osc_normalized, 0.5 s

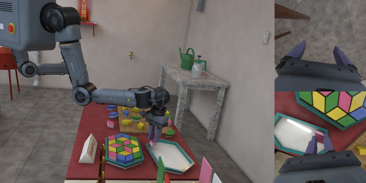R 215 -662 821, -4 1 -100, 15 99 0, 25. L 497 138 763, 0 0 -100, 0 100 0, 94. Base. Camera -658 -1090 1340, 81 51 -30, 56 -82 11

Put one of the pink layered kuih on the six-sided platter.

[-0.004, 0.004, -0.089, 0.000, 0.000, 0.000, 0.50, 0.000, 0.000, 0.000, 0.000, 0.000, 0.000, -1.00, 0.000, 0.000, 0.000]
